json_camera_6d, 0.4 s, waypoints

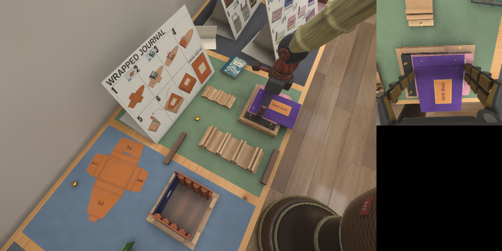R 300 -87 831, 4 45 89, 49 -79 38, 126. Base. Camera 747, -3 -45 -89
{"arm": {"position": [0.300, -0.087, 0.831], "rotation": [-0.873, -0.419, 0.250, 0.487, -0.787, 0.379], "gripper": 0.126}, "base": [0.000, 0.000, 0.000]}

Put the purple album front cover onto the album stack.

{"arm": {"position": [0.300, -0.085, 0.833], "rotation": [-0.873, -0.420, 0.250, 0.487, -0.787, 0.379], "gripper": 0.110}, "base": [0.000, 0.000, 0.000]}
